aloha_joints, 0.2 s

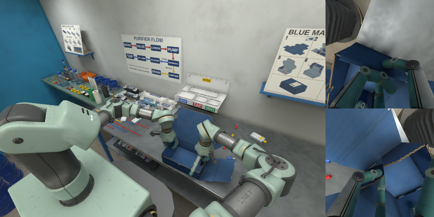R joints 82 27 -96 95 -129 96 107, 511 -113 61, 2 0 -100, -40 92 -1, 70, tips 0 -2 144, 99 60 124, -7 9 139. L joints 79 27 -92 101 -135 101 104, 489 92 65, 5 -1 -100, 50 86 2, 23, tips 0 16 136, -18 11 95, -18 -13 150. Torso joints 395. Base. Camera 22 -253 784, 63 50 -59, 57 -82 -8
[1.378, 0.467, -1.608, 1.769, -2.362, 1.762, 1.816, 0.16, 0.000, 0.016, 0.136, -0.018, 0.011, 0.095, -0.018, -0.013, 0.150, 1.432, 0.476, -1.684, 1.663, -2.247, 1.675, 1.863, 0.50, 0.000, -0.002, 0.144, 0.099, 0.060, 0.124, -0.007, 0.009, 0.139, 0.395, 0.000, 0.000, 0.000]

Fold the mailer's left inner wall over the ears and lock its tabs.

[1.380, 0.466, -1.611, 1.766, -2.361, 1.765, 1.813, 0.06, 0.000, 0.009, 0.132, -0.018, 0.010, 0.095, -0.005, -0.003, 0.144, 1.429, 0.477, -1.686, 1.665, -2.258, 1.667, 1.869, 0.47, 0.000, 0.008, 0.137, 0.099, 0.060, 0.123, 0.003, -0.003, 0.131, 0.395, 0.000, 0.000, 0.000]
